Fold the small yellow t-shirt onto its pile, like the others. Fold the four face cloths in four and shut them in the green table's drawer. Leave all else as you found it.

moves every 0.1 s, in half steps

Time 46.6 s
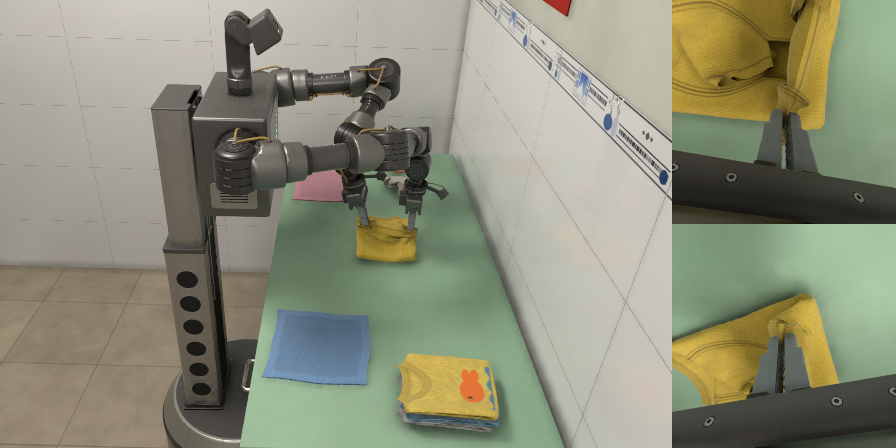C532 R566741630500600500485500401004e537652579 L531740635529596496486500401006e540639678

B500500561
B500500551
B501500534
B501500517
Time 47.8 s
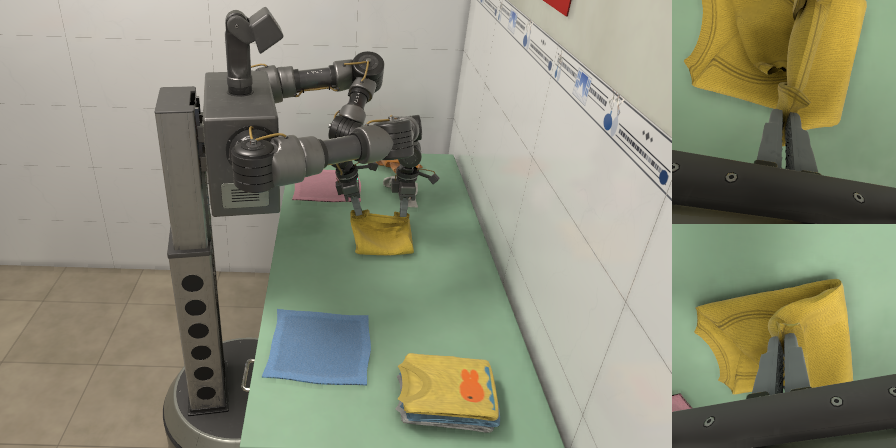C532 R561741650500600500501500400004e541652596 L526740650530596500501500400006e529640694

R500500498 L500500498 B500500501
R501500496 L501500496 B500500503
R501500492500502500500 L501500494500502500500 B500500506
R502500490 L503500492 B500500509
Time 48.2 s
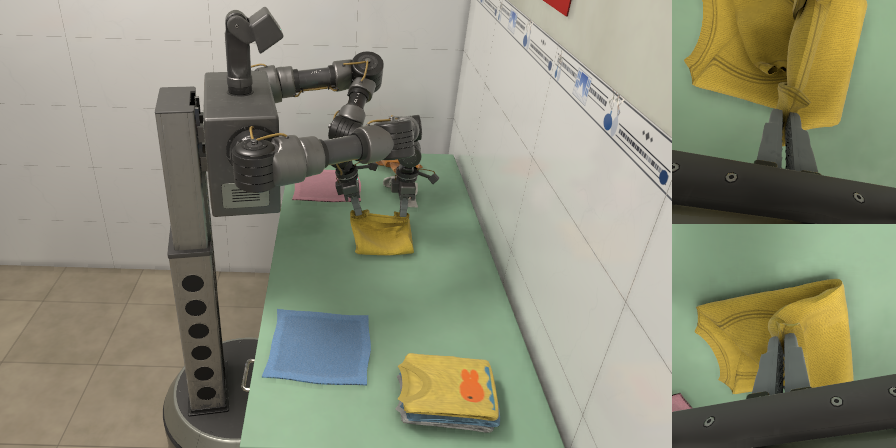C532 R561741650500600500501500400004e542652596 L526740650530596501501500400006e528640694

R502500488500502500500 L503500492500502500500 B500500512
R505500487500502500500 L504498491500502500500 B500500514
R505498483500504500500 L505498487500504500500 B500500516
R507498477500506500500 L508498483500506500500 B500500518
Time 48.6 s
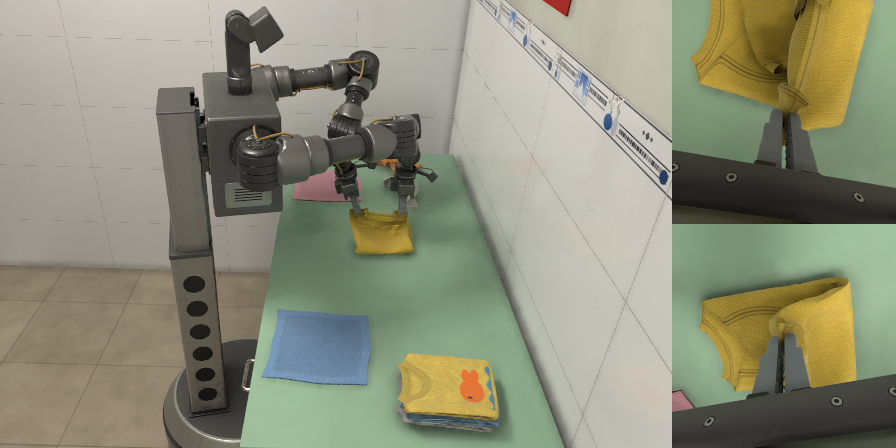C532 R561741653500600500503500400004e544652598 L525740652529596501503500400006e525640697

R508500471500506500500 L509500479500506500500 B500500520
R510500467500506500500 L509500478500506500500 B500500521
R509500463500508500500 L511500474500508500500 B500500522
R510500461500508500500 L512500472500508500500 B500500524
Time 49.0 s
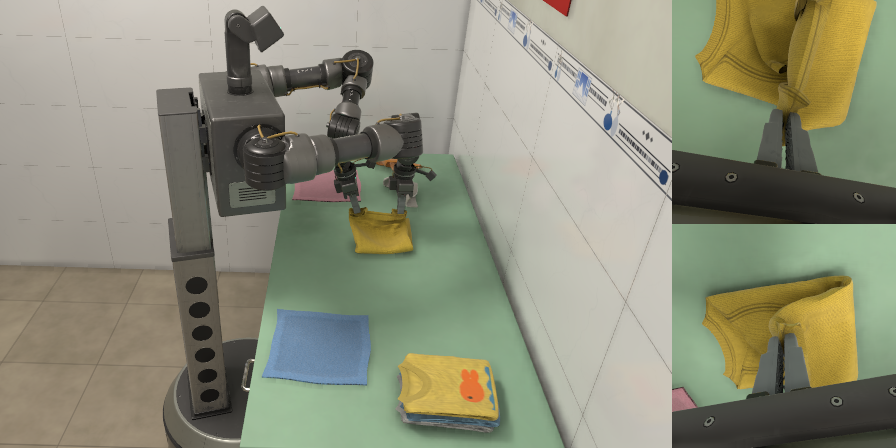C532 R560741655500600500504500400004e548652599 L525740653529596502504500400006e521640700

R514500458500508500500 L511500470500508500500 B500500525
R513500458500510500500 L512500468500508500500 B500500525
R514500456500510500500 L513500466500510500500 B500500524
R514500452500510500500 L514500467500510500500 B500500524
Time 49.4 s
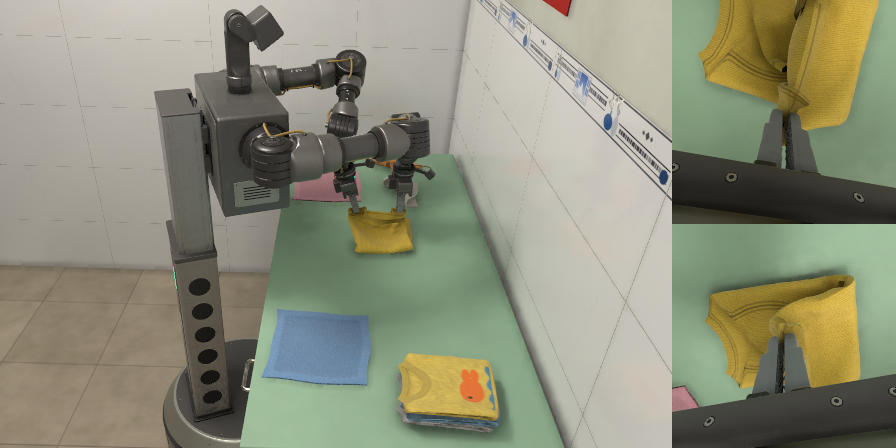C532 R559741656501600500505500400004e553652599 L524740654529596502506500400006e515641703

R515500452499510502500 L514500467500510500500 B500500524
R513500454499510502500 L515498467498510499500 B500500523
R513500456500510500500 L513498467498510499500 B500500522
R514500456498510499500 L513500469500510500500 B500500520
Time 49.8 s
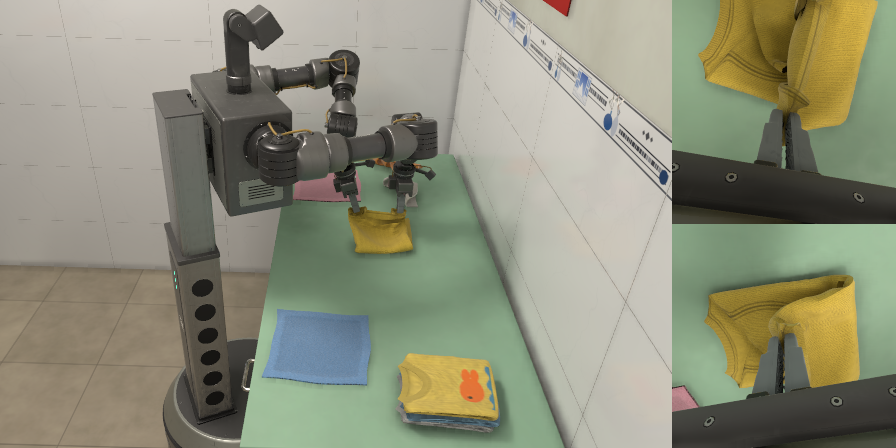C532 R559741656500600500505500400004e558652599 L524740654529596501506500400006e510642705

R512500457500508500500 L512500468500508500500 B500500518
R512500459500508500500 L512500470500508500500 B500500516
R511500463500508500500 L511500472500508500500e506498478 B500500514
R511498468 L510500476500508500500e505496480 B500500512
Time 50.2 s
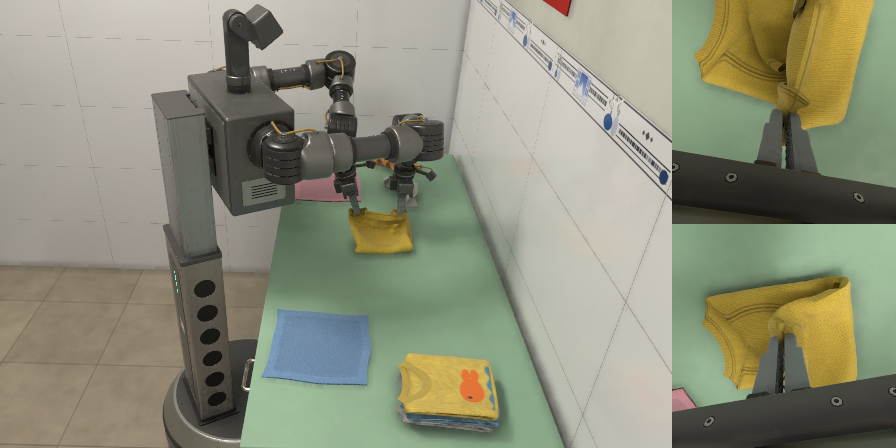C532 R560741654500600500504500400004e562652598 L525740653529596501504500400006e507642704

R507498472500506500500 L509498482501506498500 B500500509
R507500477 L506500483 B500500507
R506500480500504500500 L506500485500504500500
R505500482500504500500 L505500487
